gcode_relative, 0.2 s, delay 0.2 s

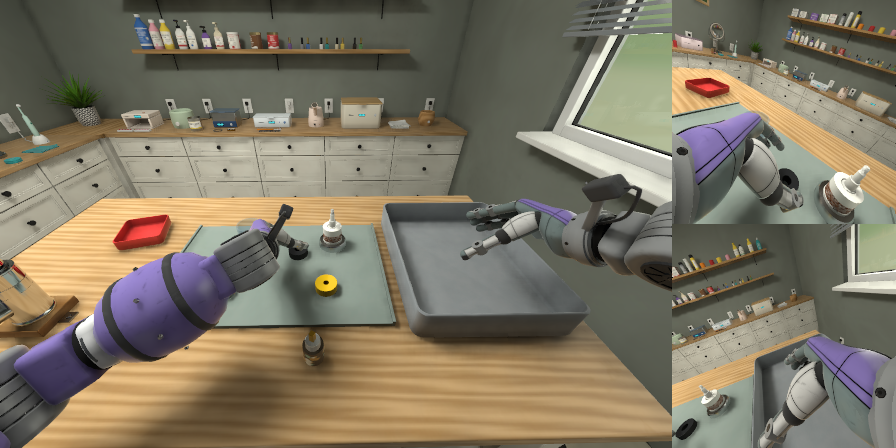R 520 -228 174, 36 68 -64, 88 -47 0, 96, tips 15 -12 123, 21 106 124, 4 106 125, -12 107 122. L 622 111 80, 61 -48 -63, -62 -79 0, 44, tips 15 -6 124, 16 -87 126, 7 -44 74, -10 -40 66. Base. Head 1 35. Camera 179 1 434, 81 1 -58, 1 -100 0

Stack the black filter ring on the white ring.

T2 G91 G1 X-1.7 Y2.1 Z-0.5 A-0.1 B-0.1 C1.3 S43.7
